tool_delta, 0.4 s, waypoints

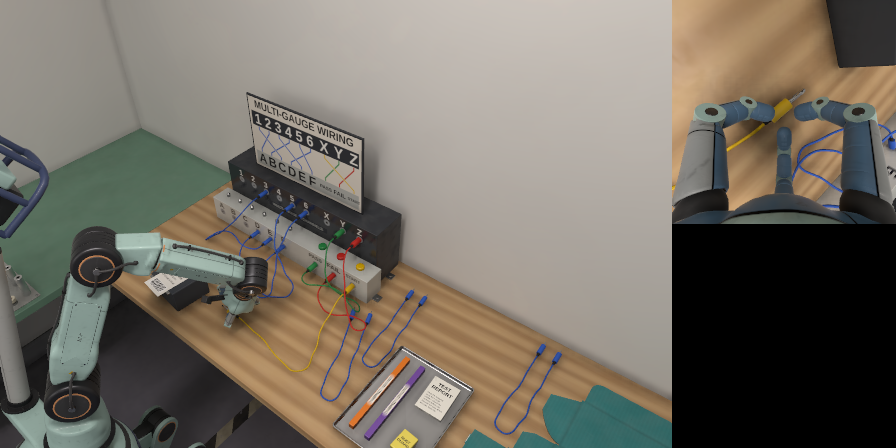R -318 1158 1003, -37 87 33, 24 -26 94, 25, tips 0 -20 133, 18 11 133, -17 10 132. Base. Camera 1186, -2 65 76, 100 3 0

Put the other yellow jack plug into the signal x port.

R492496523500500500494t500504500i495497500m504497500
